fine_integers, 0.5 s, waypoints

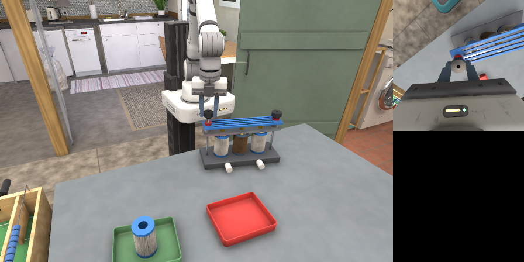R 536 -193 206, 0 0 -100, 53 85 0, 34. Camera 1187 -577 583, -76 40 -51, 46 89 0
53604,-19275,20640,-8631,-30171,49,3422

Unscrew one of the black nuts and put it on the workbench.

53892,-23783,20920,-18128,-25620,149,0
